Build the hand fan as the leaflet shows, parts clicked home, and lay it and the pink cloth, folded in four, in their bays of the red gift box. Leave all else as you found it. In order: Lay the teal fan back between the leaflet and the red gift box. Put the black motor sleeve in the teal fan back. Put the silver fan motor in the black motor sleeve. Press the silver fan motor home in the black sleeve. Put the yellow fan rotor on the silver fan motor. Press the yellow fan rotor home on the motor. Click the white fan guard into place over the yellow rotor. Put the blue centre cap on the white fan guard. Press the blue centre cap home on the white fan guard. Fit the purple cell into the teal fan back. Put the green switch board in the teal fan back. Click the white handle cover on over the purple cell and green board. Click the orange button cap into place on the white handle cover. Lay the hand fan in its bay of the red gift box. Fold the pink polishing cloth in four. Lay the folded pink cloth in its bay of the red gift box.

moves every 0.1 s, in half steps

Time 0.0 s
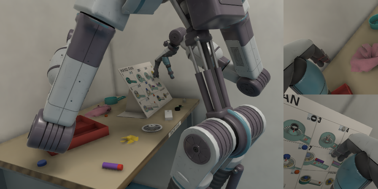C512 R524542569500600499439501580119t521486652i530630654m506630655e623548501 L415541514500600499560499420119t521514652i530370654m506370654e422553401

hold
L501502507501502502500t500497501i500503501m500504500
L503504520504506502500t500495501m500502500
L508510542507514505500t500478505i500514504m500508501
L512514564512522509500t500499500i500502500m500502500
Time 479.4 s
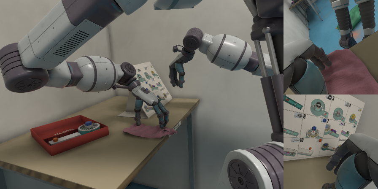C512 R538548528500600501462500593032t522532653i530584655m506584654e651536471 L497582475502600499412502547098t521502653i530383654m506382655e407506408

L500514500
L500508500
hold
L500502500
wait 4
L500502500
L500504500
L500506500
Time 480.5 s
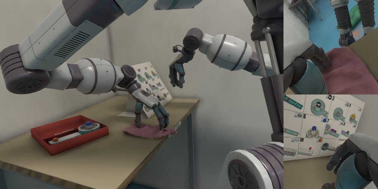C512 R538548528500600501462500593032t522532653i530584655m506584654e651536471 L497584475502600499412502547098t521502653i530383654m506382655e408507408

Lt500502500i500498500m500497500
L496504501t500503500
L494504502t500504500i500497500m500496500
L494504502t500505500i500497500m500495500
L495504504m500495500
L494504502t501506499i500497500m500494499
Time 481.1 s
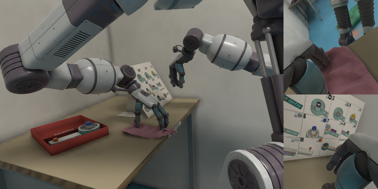C512 R538548528500600501462500593032t522532653i530584655m506584654e651536471 L496584475502600499412502547107t521506654i530378654m506377655e407506407

L494504502t501506499i500497500m500495499
L494504502t501507498i500496500m499495499
L494504505t501506498m500498500
L494504505t501506498i500497500m500499501
L495502504
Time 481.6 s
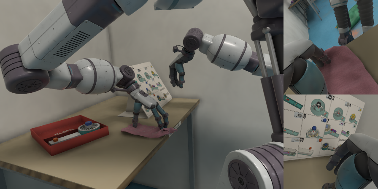C512 R538548528500600501462500593032t522532653i530584655m506584654e651536471 L495585476502600499412502547119t522514652i530373654m506370654e407506408

L494504502t500505498i500498499m500499501
Lt500503499
Lt500501500
Lt500499500
Lt500497500
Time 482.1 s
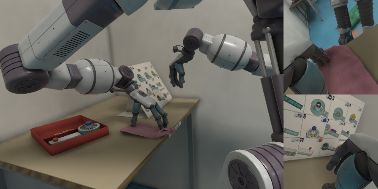C512 R538548528500600501462500593032t522532653i530584655m506584654e651536471 L494585476502600499412503547119t522517650i530371653m506368654e407506407

Lt500497500
Lt500496501m500502501
Lt500496501
Lt500495501m500503500
Lt500494501m500503500
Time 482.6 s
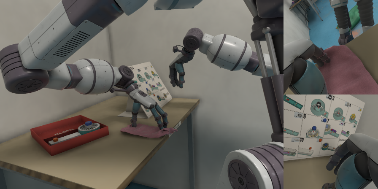C512 R538548528500600501462500593032t522532653i530584655m506584654e651536471 L494585476502600499412502547119t522511651i530371653m506369654e407506407

Lt500496501
Lm500503501
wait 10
Lt501498500
hold
L500500500m501503500
L500496500
L500490500
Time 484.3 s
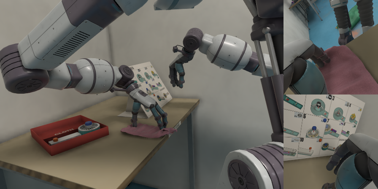C512 R538548528500600500462500593032t522532653i530584655m506584654e651536471 L494584476502600499412502547117t522509651i530371653m506372655e407506407

L502480499500500503500t499503501m500499500
L503470495502500506500t499490502i499508501m499503500
L509460488506498511500t499485501i499511501m499506500
L514454482509500518500i500512501m500510500
L519452475513500526500t500492499i500510500m500510500
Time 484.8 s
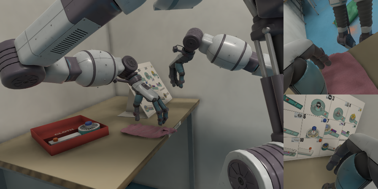C512 R538548528500600501462500593032t522532653i530584655m506584654e651536471 L495576475494600503412494547096t521496653i530382654m506378655e405503407

L525456470515500532500t500492500i500510500m500511500
L534462466520500538500t500492500i500511500m500510500
L538468465522500541500t500493500i500511500m500511500
L540472464523500543500i500505500m500511500
L534478468520500538500t500497500i500504500m500505500
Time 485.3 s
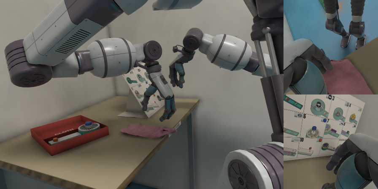C512 R538548528500600501462500593032t522532653i530584655m506584654e651536471 L502566466459589522422454542068t522486653i530398654m506397655e408503414

L526486477514500527500t500501500i500501500m499500500
L516492488508500517500t500494500i500506500m500501500
Lt500500501i500501500
L500498497t500497500i500502500
Lt500501500i500498500m500502500
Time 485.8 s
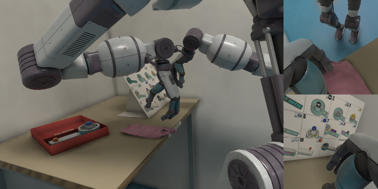C512 R538548528500600501462500593032t522532653i530584655m506584654e651536471 L505564464450583526427444539063t522483653i530401654m506398655e413506421

hold
L500502500t500502500i500498500m500500499
L496504501496506495500t500505500i500495500m500496500
L487506503492514486500t500509500i500492500m500492500
L475510507483528475500t500511500i500490500m500490500
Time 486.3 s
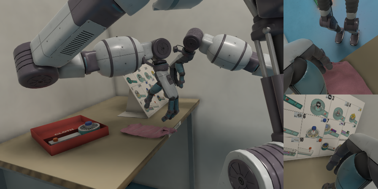C512 R538548528500600500462500593032t522532653i530584655m506584654e651536471 L504564465455585526427448544072t521488653i530396655m506395654e411505419

L463516511476540466500t500509500i500491500m500491500
L458520515469546463500t500506500
L460522516466546463500
L464522518464546467500
L468522518463542473500
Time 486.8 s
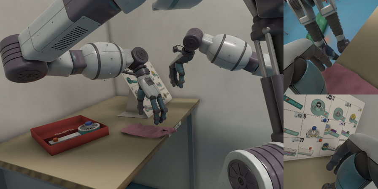C512 R538548528500600501462500593032t522532653i530584655m506584654e651536471 L495570467494599509442490581091t521498653i530387655m506387654e406499413

L477526513474532483500
L486532508483520491500
L494534502
L498534501
L500532500e505506503
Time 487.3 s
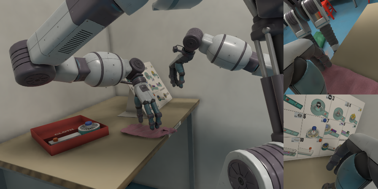C512 R538548528500600501462500593032t522532653i530584655m506584654e651536471 L493578468501600498453503588091t521498653i530387655m506387654e409503418

L500532500
L500528500
L500522500
L500514500
L500510500
